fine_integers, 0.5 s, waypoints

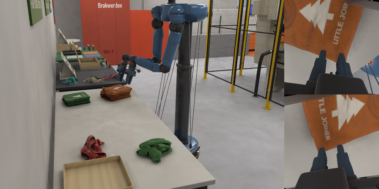R 476 -177 133, 34 15 -93, 84 39 37, 23. L 424 -53 133, 33 15 -93, -85 -39 -36, 23. Base. Camera 1005 2264 800, -28 -91 -31, -95 30 0
47574,-17705,13341,15650,24369,4652,2294,42356,-5274,13288,-23715,15231,-2812,2303,0,0,0

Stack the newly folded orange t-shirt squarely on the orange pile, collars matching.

51848,-15479,14649,16059,24979,3490,0,46607,-3006,14536,-24393,15690,-2220,0,25,3,2
